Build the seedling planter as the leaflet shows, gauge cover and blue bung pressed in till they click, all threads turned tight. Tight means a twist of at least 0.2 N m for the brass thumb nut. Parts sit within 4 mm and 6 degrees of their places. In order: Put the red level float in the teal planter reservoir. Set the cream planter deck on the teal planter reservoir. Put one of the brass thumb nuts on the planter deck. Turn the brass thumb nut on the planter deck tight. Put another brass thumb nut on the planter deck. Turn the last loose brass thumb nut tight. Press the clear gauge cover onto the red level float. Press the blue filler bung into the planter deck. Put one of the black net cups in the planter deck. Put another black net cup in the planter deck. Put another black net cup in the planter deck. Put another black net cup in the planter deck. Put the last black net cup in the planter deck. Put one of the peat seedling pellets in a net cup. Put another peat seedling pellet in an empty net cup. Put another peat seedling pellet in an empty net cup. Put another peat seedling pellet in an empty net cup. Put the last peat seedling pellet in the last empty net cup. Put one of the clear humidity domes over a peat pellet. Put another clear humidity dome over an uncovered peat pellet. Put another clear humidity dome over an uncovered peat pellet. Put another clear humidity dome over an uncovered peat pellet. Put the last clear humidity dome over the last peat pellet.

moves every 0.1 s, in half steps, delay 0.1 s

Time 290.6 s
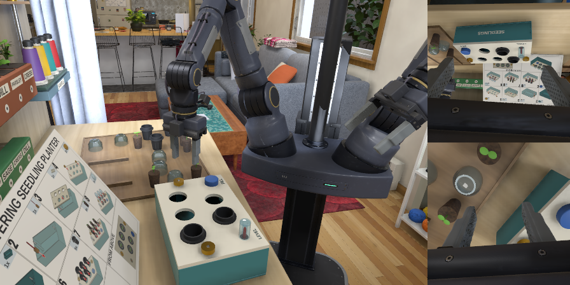C524 R479605439500600500585500448057e505499496 L577568394432573494509500400110e661498456

R443508628500516500500
R444508625501514502500
R442508626503514500500
R442508623501514502500
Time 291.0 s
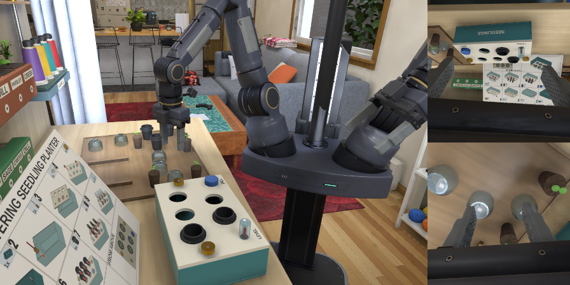C524 R467607464500600500579500439057e511497505 L577568394432573494509500400110e661498456

R442508623501516502500
R444508625500516500500
R444508619500514500500
R454508603501512502500
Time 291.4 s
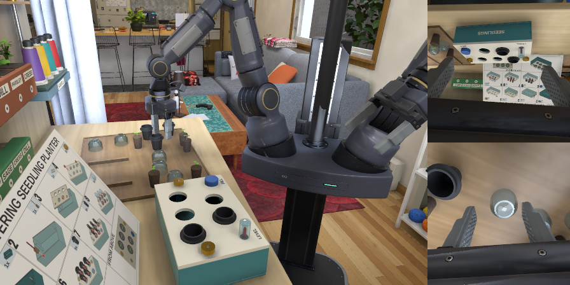C524 R453609493501600500571499430057e509498503 L577568394432573494509500400110e661498456

R467506576501508502500
R483502541
hold
hold
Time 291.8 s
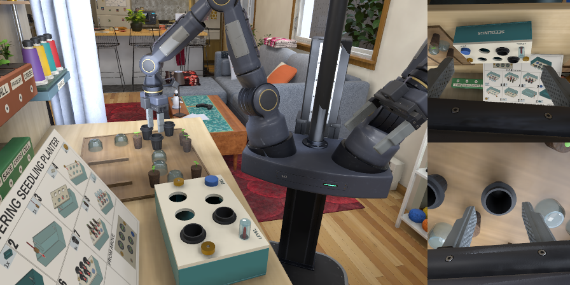C524 R447610506500600500568500426057e505499501 L577568394432573494509500400110e661498456

R502498499
hold
hold
R502498499
R503498497
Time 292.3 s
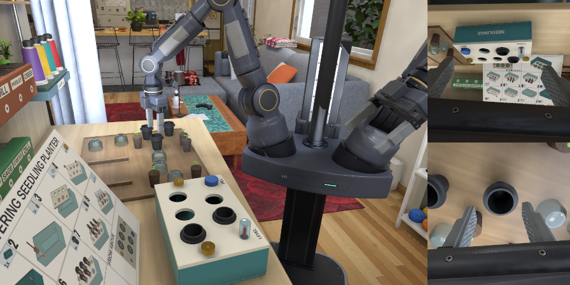C524 R447610506500600500568500426057e505499501 L577568394432573494509500400110e661498456

hold
hold
hold
R500518500
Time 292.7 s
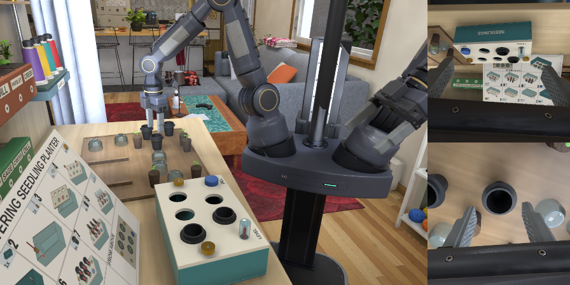C524 R447610505500600500568500427057e505499501 L577568394432573494509500400110e661498456

R502536499
R503540500
R503530500
R501516502
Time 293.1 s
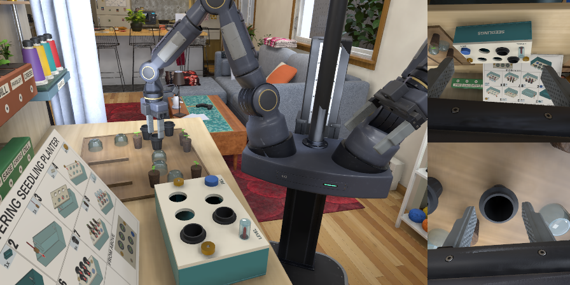C524 R447617505500600500568500426057e500501498 L577568394432573494509500400110e661498456

hold
hold
R501498502500500500481
hold
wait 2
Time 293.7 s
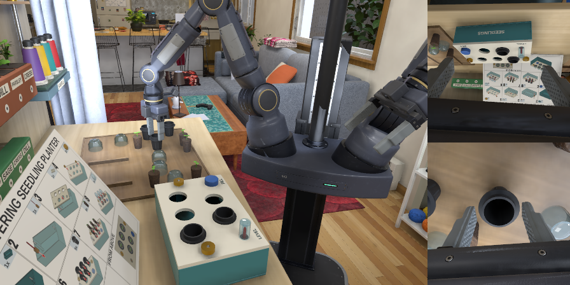C524 R447618505500600500568500426053e499501498 L577568394432573494509500400110e661498456

hold
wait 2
R502498499500500500497
hold
hold
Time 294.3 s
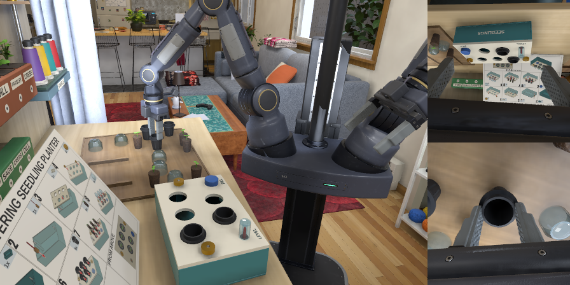C524 R447618505500600500568500426040e499501498 L577568394432573494509500400110e661498456

hold
R501466502
R502430496
R511410472500498500500
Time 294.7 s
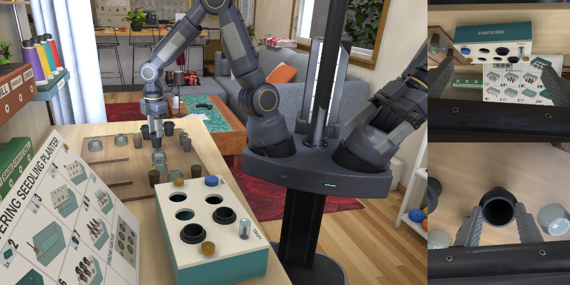C524 R447611505500600500568500426040e504499501 L577568394432573494509500400110e661498456

R520414443500496500500
R528440407500494500500
R536470382500490500500
R541484367500488500500
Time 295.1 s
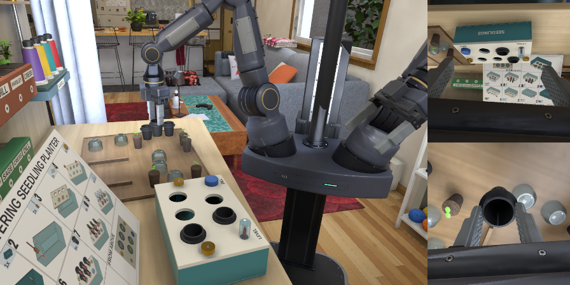C524 R451599491500600500570500429040e514496506 L577568394432573494509500400110e661498456

R541488367500490500500
R540490371499490498500
R540490371499490498500
R540488371499490498500
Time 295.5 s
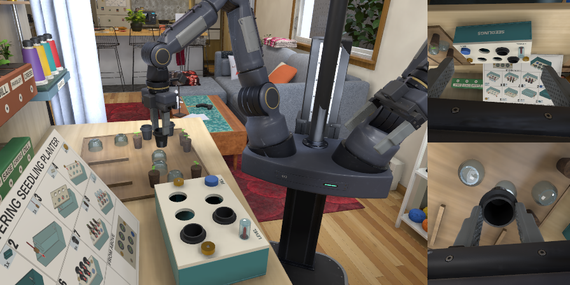C524 R461596460500600501576501435040e511497505 L577568394432573494509500400110e661498456

R541488370500490500500
R540488368498490501500
R540488368497488500500
R540488368499488498500
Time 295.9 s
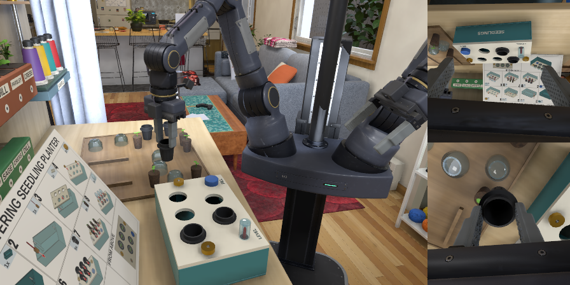C524 R468594437500600501580501440040e505499497 L577568394432573494509500400110e661498456

R543488369499490498500e463522421
R541488367498490501500
R538488370498490501500
R540488371500488500500
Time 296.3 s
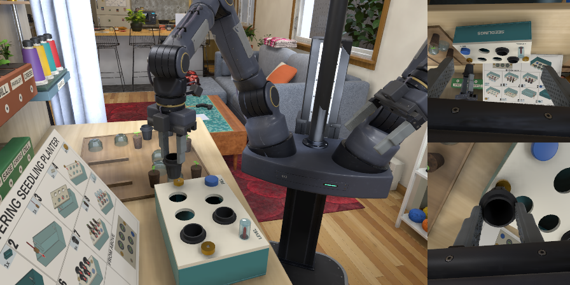C524 R478592406500600501585501447040e498504476 L577568393432573494509500400110e661497456

R539490377499490498500
R530496403497492500500
R522500431498494501500
R513500465
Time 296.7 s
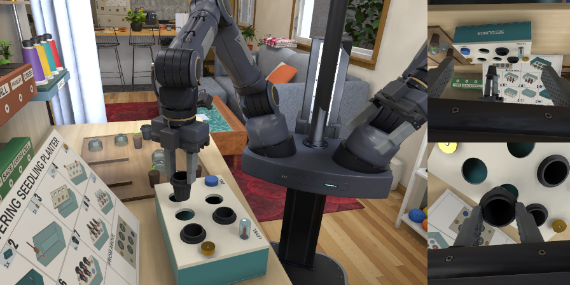C524 R485591385500600501588500453040e497511459 L577568393432573494509500400110e661497456

hold
hold
hold
hold
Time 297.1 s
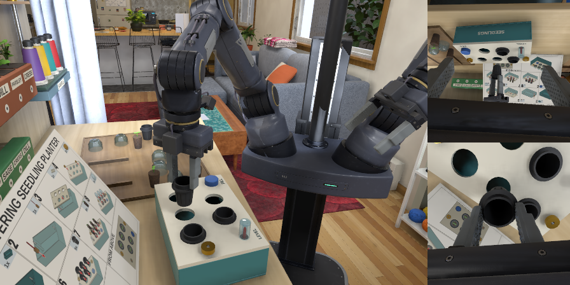C524 R485591383500600501588501453040e498512457 L577568394432573494509500400110e661497456

hold
R500498503
R498498504
hold
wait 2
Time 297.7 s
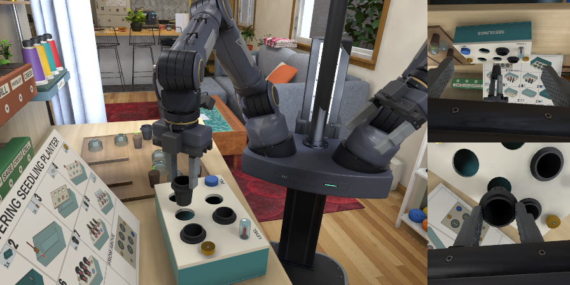C524 R485591383500600501588501453040e497512458 L577568394432573494509500400110e661497456

R503520503
R503542503
R503556503
R501554502
